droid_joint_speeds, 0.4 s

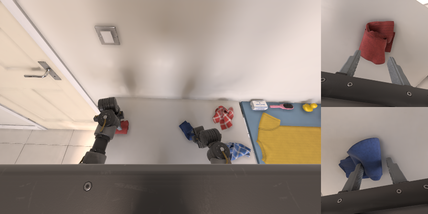R joints -12 0 -2 96 -11 -65 -95, 387 -209 787, 31 10 -94, -90 -29 -33, 52. L joints 7 1 -9 90 20 -96 89, 452 243 847, 0 0 -100, 98 17 0, 60. Torso joints 939. Base. Head 0 60. Camera 117 0 1618, 50 0 -87, 0 -100 0

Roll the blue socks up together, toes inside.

[0.01, 0.01, -0.01, -0.07, 0.01, 0.05, 0.00, 0.53, 0.00, 0.00, 0.00, 0.00, 0.00, 0.00, 0.00, 0.45, 0.000, 0.000, 0.000, 0.000, 0.00, 0.00]
